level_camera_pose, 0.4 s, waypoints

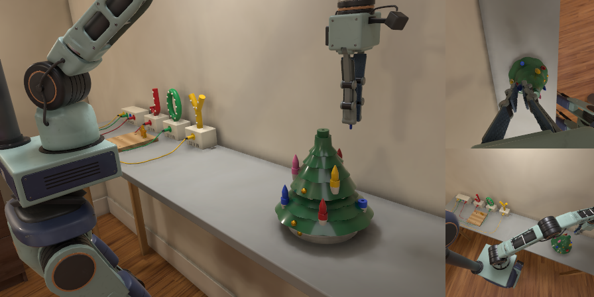R 238 188 704, 0 100 0, -66 0 -75, 12. Base. Camera 438, -3 32 95, 100 8 0
R560547426500600500434500425012 B500500500

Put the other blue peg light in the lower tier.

R562565416500600499436500423009
